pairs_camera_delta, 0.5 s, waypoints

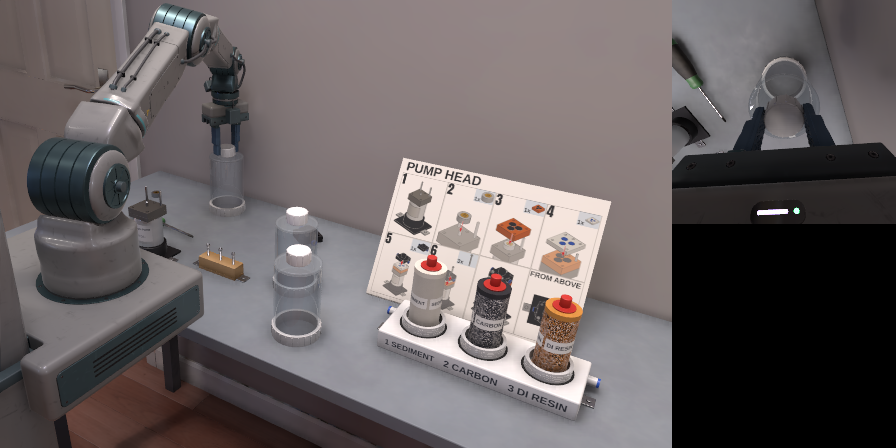R -285 -196 1560, -6 90 43, 74 -25 62, 43. Base. Camera 1497, 6 -90 -44

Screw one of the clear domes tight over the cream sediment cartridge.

position x=+33 y=-36 z=-55 rotation rx=+0.3 ry=-1.7 rz=-1.0 grip=-9
